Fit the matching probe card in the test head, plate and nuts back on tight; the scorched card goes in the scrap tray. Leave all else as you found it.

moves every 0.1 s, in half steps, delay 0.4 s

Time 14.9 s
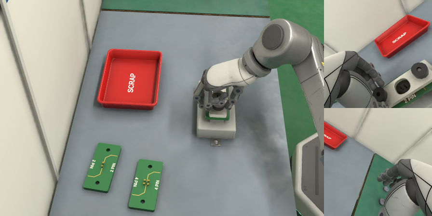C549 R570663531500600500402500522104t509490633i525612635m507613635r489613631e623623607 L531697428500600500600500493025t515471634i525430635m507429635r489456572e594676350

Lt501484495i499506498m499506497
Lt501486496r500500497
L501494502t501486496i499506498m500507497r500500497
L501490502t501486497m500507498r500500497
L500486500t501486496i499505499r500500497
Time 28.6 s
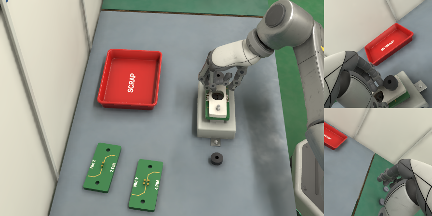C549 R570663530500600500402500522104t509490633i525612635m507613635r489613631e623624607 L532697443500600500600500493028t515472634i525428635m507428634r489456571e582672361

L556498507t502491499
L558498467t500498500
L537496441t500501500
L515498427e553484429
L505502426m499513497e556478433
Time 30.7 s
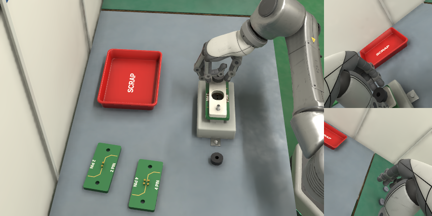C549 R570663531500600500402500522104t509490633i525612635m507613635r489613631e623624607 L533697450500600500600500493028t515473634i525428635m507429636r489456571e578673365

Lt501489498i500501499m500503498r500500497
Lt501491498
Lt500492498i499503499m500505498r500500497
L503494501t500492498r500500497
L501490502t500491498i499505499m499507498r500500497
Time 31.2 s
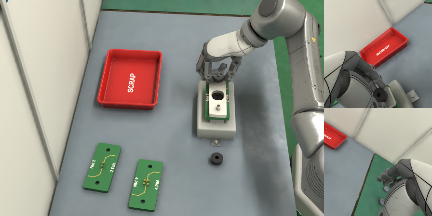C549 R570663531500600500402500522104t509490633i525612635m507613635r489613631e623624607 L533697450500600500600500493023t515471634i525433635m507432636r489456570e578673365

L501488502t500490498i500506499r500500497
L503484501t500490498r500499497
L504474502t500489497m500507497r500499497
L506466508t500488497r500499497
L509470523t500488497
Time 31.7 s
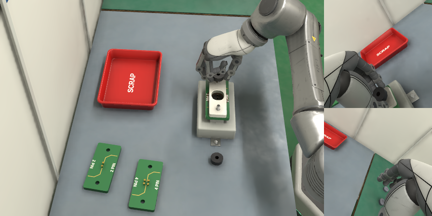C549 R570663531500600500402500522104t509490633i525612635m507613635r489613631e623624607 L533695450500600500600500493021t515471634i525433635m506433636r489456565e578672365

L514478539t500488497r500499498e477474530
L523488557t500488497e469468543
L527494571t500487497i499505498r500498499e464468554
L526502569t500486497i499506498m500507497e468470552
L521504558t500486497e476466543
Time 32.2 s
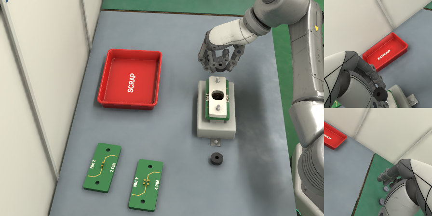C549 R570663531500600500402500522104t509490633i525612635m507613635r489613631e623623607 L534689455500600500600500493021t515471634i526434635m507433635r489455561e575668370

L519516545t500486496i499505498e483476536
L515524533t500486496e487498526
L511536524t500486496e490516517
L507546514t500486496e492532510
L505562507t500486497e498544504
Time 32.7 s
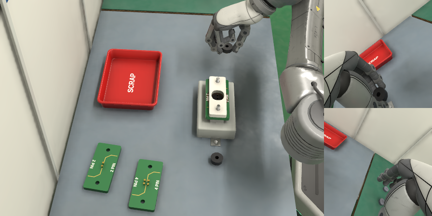C549 R570663531500600500402500522104t509490633i525612635m507613635r489613631e623623607 L540691471500600499600500493021t515471634i526434635m507433635r489453560e568659381

L503572501t500486497m499508497
L502570499t500487497
L502558499t500486496
L503542501t500486496
L503528501t500486496
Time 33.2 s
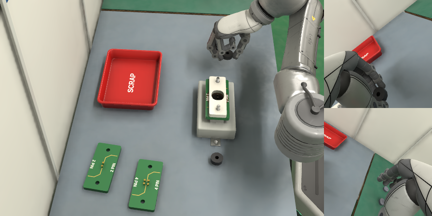C549 R570663531500600500402500522104t509490633i525612635m507613635r489613631e623624607 L541705474500600500600500493021t515471634i526434635m507433635r489453560e566667384

L503512501t500486497
L502504499t500487497
Lt500486496
Lt500487496
Lt500490498i499504499m500506498
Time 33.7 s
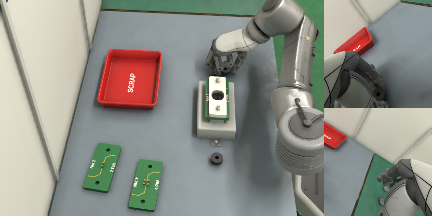C549 R570663531500600500402500522104t509490633i525612635m507613635r489613631e623624607 L541715474500600500600500493021t515470634i526434635m506433635r489453560e567674383

L502500499t500496500i500501500m500502500
Lt500500501i500499500m500499500
L502498499t500501500
L502496499i500499500m500499500
L502480499t500501500i500499500m500499500
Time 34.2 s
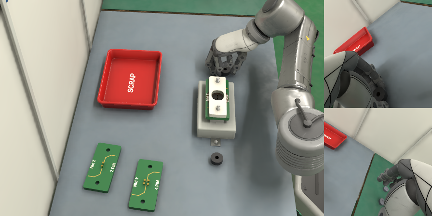C549 R570663531500600500402500522104t509490633i525612635m507613635r489613631e623624607 L541715474500600500600500493021t515471634i525433635m506433636r489453560e567675383

L502460499t500503500i500497500m500497500
L503434501t499506499i500493500m500492499r500502503
Re496502501 L503418501t499508499i500489500m500489499r500503507e495446503
L502420496i500490500m500490500r500503507e497446499
L500434493r500501506e501454494
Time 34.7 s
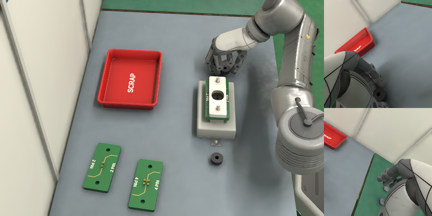C549 R570663531500600500402500522104t509490633i525612635m507613635r489613631e623624607 L541711474500600500600500493026t515473634i526431635m506430636r489453560e567672383

L498450482r500500504e506472488
L493462473r500500503e512482475
L490476458t500500501e521484464
L488486447
L484492428r500500501
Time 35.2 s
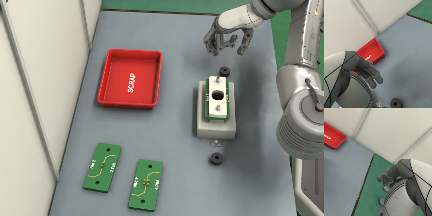C549 R570663531500600500402500522104t509490633i525612635m507613635r489613631e623624607 L541693473500600500600500493046t513481633i526419635m507418635r489456569e567660383

L480498414501500502500t500499500
L477498407
L478500408
L483504426498500501500
L488512447
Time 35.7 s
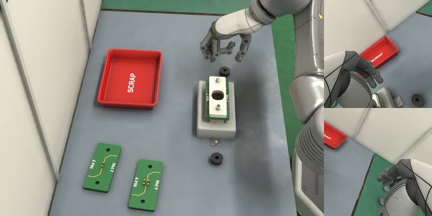C549 R570663531500600500402500522104t509490633i525612635m507613635r489613631e623624607 L536690457500600500600500493046t513481634i526419635m506418635r489456571e577657367

L494526470
L498538487
L501536497
L503528501
L504514502
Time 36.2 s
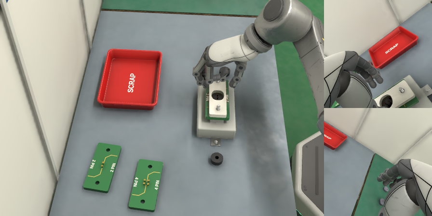C549 R570663531500600500402500522104t509490633i525612635m507613635r489613631e623624607 L532693439499600500600501493046t513480634i526419635m506418635r489456571e589657354

hold
hold
hold
L501500502t501497500i500503500m500503500
Lt500496499i500501500m500502499r500500499
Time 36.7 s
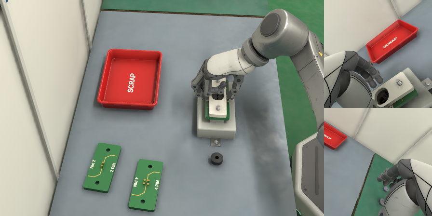C549 R570663531500600500402500522104t509490633i525612635m507613635r489613631e623624607 L532700439499600500600501493046t513480634i526419635m506418635r489456571e589660353

L502500499t501491499i500503500m500504499r500500498
L502500499t500499500i500501500m500501500r500501500
L503500501t500496500i500501500m500501500r500501500
L501502502t500491499i499503500m500503500r500500498
Lt500501500i500500501m500500501r500499501
L500502500t500501500
Lt500501500r500500502
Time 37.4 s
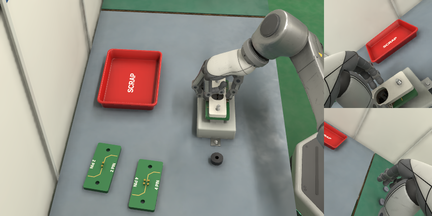C549 R570663531500600500402500522104t509490633i525612635m507613635r489613631e623624607 L532700439499600500600501493039t514477634i526422635m506422635r489457571e589661353

L503502501
L503502501i500500499m501498500
hold
Lt500499500
Lm500498501
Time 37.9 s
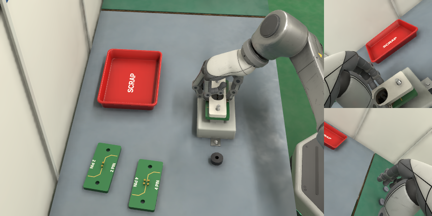C549 R570663531500600500402500522104t509490633i525612635m507613635r489613631e623624607 L532700439499600500600501493039t514478634i526421636m506423635r489456572e589661353

Li500501500m500500501
Li500504500m500503501
Li500508501m500504501
L503498501i500504500m500499500
Lt500495500i500500499m500501500
L503496501t501489498i499502498m500503499r500500497
L503492501t501485497i499506498m500506498
L503484501t501486497m499507498r500500497
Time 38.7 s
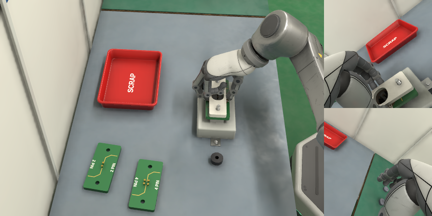C549 R570663531500600500402500522104t509490633i525612635m507613635r489613631e623624607 L532700439498600500600502493038t514478634i526424636m507424635r489457572e589661353

L501476502t501486497i499507499m499508498r500500497e498482501
L501466502t501486497r500500497e498476504
L502456503t501486497r500500497e495482506
L497456514t501486497r500500497e484488516
L490462528500504500500t501486497r500499497
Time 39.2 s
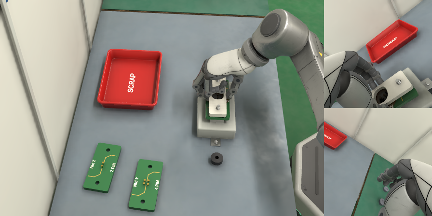C549 R570663531500600500402500522104t509490633i525612635m507613635r489613631e623624607 L532699439499600500600501493035t514476634i526424635m507424635r489456568e589659353

L481476554500510500500t501486497m500507498r500499497
L473490574500518500500t500486497
L468498590500526500500t500486497r500499498
L465498597501530502500t500486497
L466498592501530502500t500486497r500499499
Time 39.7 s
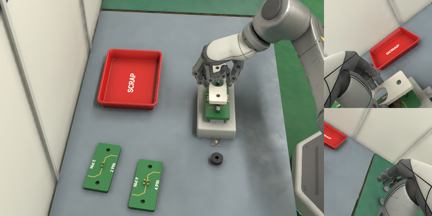C549 R570663531500600500402500522104t509490633i525612635m507613635r489613631e623624607 L530689443499600500600501491035t514476634i525424635m506424635r489456563e584656358

L472502580501528502500t500486497r500499499
L478508564501522502500t500486497
L484518547501518502500t500486497
L488532532501516502500t500486497
L493546522501516502500t500486497
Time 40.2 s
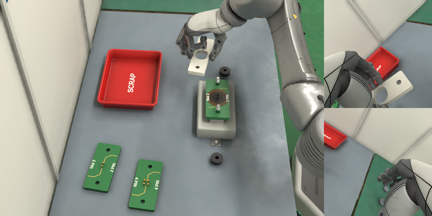C549 R570663531500600500402500522104t509490633i525612635m507613635r489613631e623624607 L522689464500600500595500470035t514476634i525424635m507424635r489455561e573660373

L498562511501518502500t500486497e502534496
Re500498500 L499574503501518502500t500486497
L502574499t500486497
L503564501502504499500t499486497
L503548501t499486497
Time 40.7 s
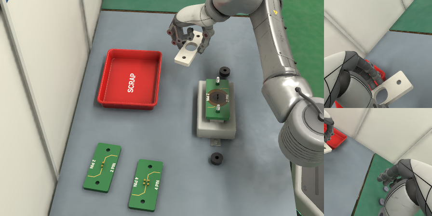C549 R570663531500600500402500522104t509490633i525612635m507613635r489613631e623624607 L517697476499600500588501452035t514476634i525424635m507424635r489454560e568667380

L502528499t499486497
L503512501t499486497
L503502501t499486497
Lt499486497
Lt499486497
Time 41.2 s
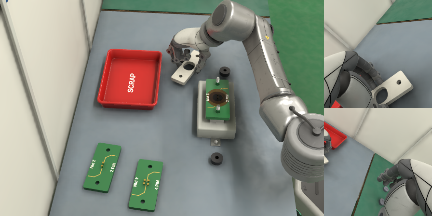C549 R570663531500600500402500522104t509490633i525612635m507613635r489613631e623623607 L517714476500600500584501446035t514476634i525424635m507424635r489454560e570675379

Lt499486497
Lt499486497
Lt499486497
L502500499t499486497i500507499
Lt499486497
Lt498486497
Lt498486497
Lt498486497
Lt499493499i500503499m500504499
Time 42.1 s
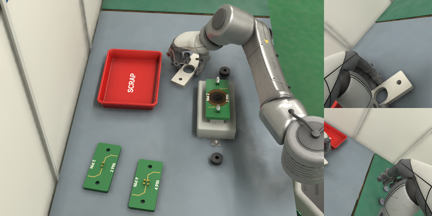C549 R570663531500600500402500522104t509490633i525612635m507613635r489613631e623623607 L517715476500600501584501446035t514476634i526424635m507424635r489454560e570675379

L502498499t500499500i499500500m500501500
Lt500501500i500499500m500499500
L502496499
L503486501t500501500i500499500m500499500
L503468501t500501500i500499500m500499500
L503442501t499504500i500495500m500495500r500500501
L501418502499494503500t499507500i500492500m500492500r500502505
L503414498498488501500t498510500i500490500m500489500r500501506
L506426491500486500500t499508500i500491500m500491500r500501506
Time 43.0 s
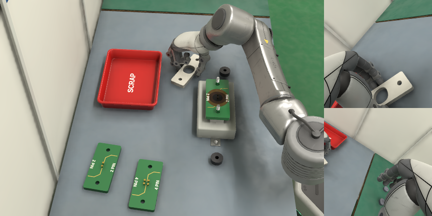C549 R570663531500600500402500522104t509490633i525612635m507613635r489613631e623623607 L517713476500600501584501446039t514478634i526422636m507422636r489454560e570674379

L508442480500486500500r500501506
L513460469500486500500
L520474452500482500500r500501503
L528486435500478500500
L534494418500472500500
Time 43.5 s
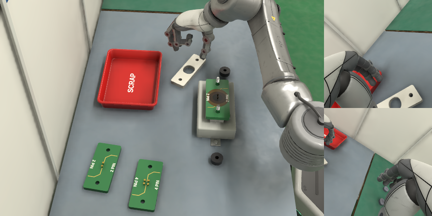C549 R570663531500600500402500522104t509490633i525612635m507613635r489613631e623623607 L518695475499600501588501453062t512488634i526410636m507410636r489455567e569664379

L539498405499468498500e548482433
L540500402499470498500e556478430
L539500408499474498500
L531508425499478498500
L521522449499484498500
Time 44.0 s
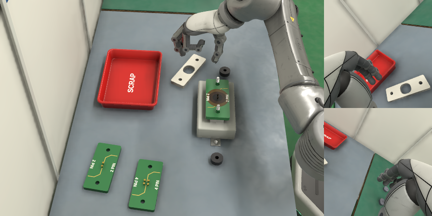C549 R570663531500600500402500522104t509490633i525612635m507613635r489613631e623623607 L524690459498600501596502472064t512489634i526409636m507409636r489457571e578659366

L512536472499490498500
L506546488
L504544499
L502536503
L501522502
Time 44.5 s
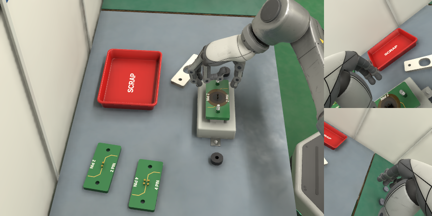C549 R570663531500600500402500522104t509490633i525612635m507613635r489613631e623623607 L531693440499600501600501492064t512489634i526409636m507409636r489457571e589657353

L502510499
hold
hold
hold
hold
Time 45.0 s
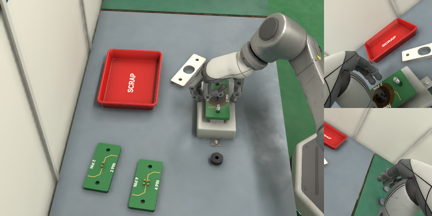C549 R570663531500600500402500522104t509490633i525612635m507613635r489613631e623623607 L532703439499600500600501493064t512489634i526409636m507409636r489457571e590662353

Lt500499500i500501500m500502500
L503500501t501495500i500505500m500505500
Lt501492500i500508500m500509500
Lt502490500i500510500m500510500
L501496502t500502500i500505500m500506500
Lt500497500i499501500m500502499
Lt501489498i499503499m500504498r500500498
L503494501t502481497i499506499m500506498r500500497
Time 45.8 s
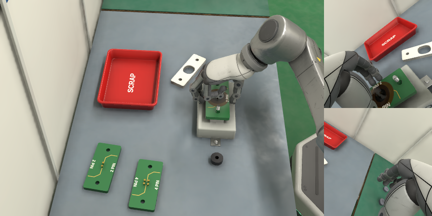C549 R570663531500600500402500522104t509490633i525612635m507613635r489613631e623623607 L532703439499600500600501493054t513485634i526415636m507415636r489457571e590662353

L503490501t501481497i500507499m500508498r500500497
L501484502t501481498i499509499m499510498r500500497
L501478502t501482498r500500497
L503472501t501481498i499509499r500500497
L503462501t501481497m500509498r500499497
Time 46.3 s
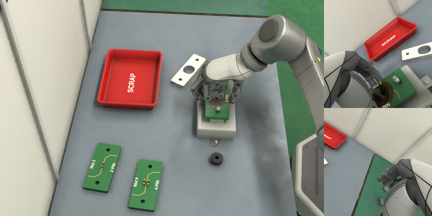C549 R570663530500600500402500522104t509490633i525612635m507613635r489613631e623623607 L532703439499600500600501493051t513484634i525417635m507417635r489457569e590662353

L501456502t501481497r500499497
L493452507t501481497r500499497
L484456511t501481497
L463470521t501481497r500499498e470492530
L443486530t501481497
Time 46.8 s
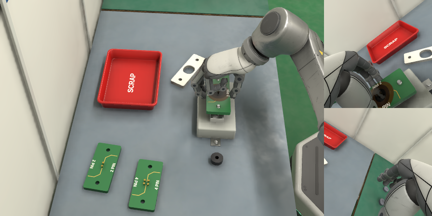C549 R570663531500600500402500522104t509490633i525612635m507613635r489613631e623623607 L532696439499600500600501493051t513484634i525417636m507417635r489456564e589658353

L425496539t501481497r500498499
L414498545t501481497
L409498548499500503500t501481497
L408496549t501481497
L408496549t501481497
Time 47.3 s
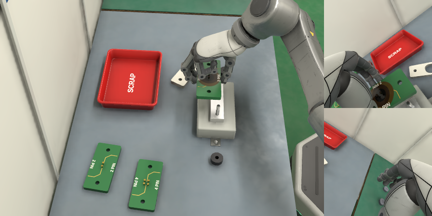C549 R570663531500600500402500522104t509490633i525612635m507613635r489613631e623623607 L522689444500600500600500493051t513484634i525417636m507417635r489455561e581657362

L408498546t501481497e457506576
L417500542t500481497e463502574
L430502536t500481497
L444512529t500481497
L457522522t500481497
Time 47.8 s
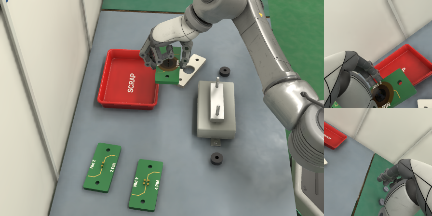C549 R570663531500600500402500522104t509490633i525612635m507613635r489613631e623623607 L497689456500600500600500493051t513484634i525417636m507417635r489453560e568660381

L471534515t500481497
L482542510t500481497
L492544503t500481497
L498538501t500481497
L502522499t500481497
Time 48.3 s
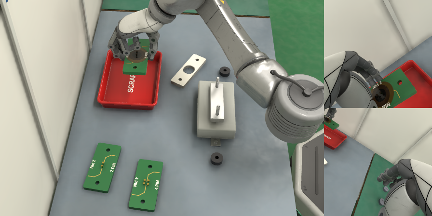C549 R570663531500600500402500522104t509490633i525612635m507613635r489613631e623623607 L481692464500600500600500493051t513484634i525417636m507417635r489453560e562662394

Lt500481497
Lt500481497
Lt500481497
Lt500481497
Lt500481497
